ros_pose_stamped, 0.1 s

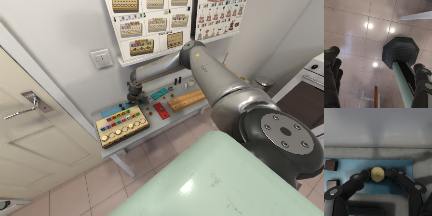R 709 -233 25, 48 -1 -88, -2 -100 0, 27, tips 0 -24 145, 23 102 129, 0 21 147, -23 103 129. L 368 365 261, 0 0 -100, 0 -100 0, 126, tips 0 76 145, 23 -74 147, 0 -74 147, -23 -74 147. Base. Head -37 51. Camera 115 -45 660, 50 -39 -77, -61 -80 0
right_pose: {position: {x: 0.7089, y: -0.2334, z: 0.0250}, orientation: {x: 0.969, y: -0.011, z: 0.246, w: 0.003}}
right_gripper: {position: 0.0271}
right_thumb: {thumb_x: 0.0000, thumb_y: -0.0242, thumb_z: 0.1446}
right_index: {index_x: 0.0230, index_y: 0.1024, index_z: 0.1288}
right_middle: {middle_x: 0.0000, middle_y: 0.0206, middle_z: 0.1467}
right_ring: {ring_x: -0.0230, ring_y: 0.1027, ring_z: 0.1290}
left_pose: {position: {x: 0.3680, y: 0.3655, z: 0.2607}, orientation: {x: 1.000, y: 0.000, z: -0.001, w: 0.001}}
left_gripper: {position: 0.1261}
left_thumb: {thumb_x: 0.0000, thumb_y: 0.0757, thumb_z: 0.1449}
left_index: {index_x: 0.0230, index_y: -0.0741, index_z: 0.1465}
left_middle: {middle_x: 0.0000, middle_y: -0.0741, middle_z: 0.1465}
left_ring: {ring_x: -0.0230, ring_y: -0.0741, ring_z: 0.1465}
base: {forward: 0.0000, left: 0.0000, turn_left: 0.000}
head: {pan: -0.651, tilt: 0.883}

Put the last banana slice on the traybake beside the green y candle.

right_pose: {position: {x: 0.7083, y: -0.2341, z: 0.0233}, orientation: {x: 0.970, y: -0.011, z: 0.245, w: 0.003}}
right_gripper: {position: 0.0237}
right_thumb: {thumb_x: 0.0000, thumb_y: -0.0220, thumb_z: 0.1446}
right_index: {index_x: 0.0230, index_y: 0.1019, index_z: 0.1293}
right_middle: {middle_x: 0.0000, middle_y: 0.0189, middle_z: 0.1467}
right_ring: {ring_x: -0.0230, ring_y: 0.1017, ring_z: 0.1300}
left_pose: {position: {x: 0.3681, y: 0.3652, z: 0.2606}, orientation: {x: 1.000, y: 0.000, z: 0.000, w: 0.000}}
base: {forward: -0.0001, left: 0.0000, turn_left: 0.000}
